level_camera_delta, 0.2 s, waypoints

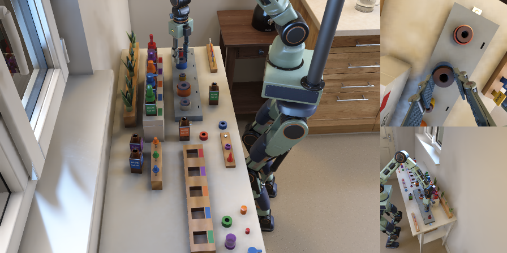R -38 984 1481, 0 100 0, 72 0 69, 44. Base. Camera 1067, 0 69 72, 100 0 0

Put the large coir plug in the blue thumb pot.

R501501500500500500496
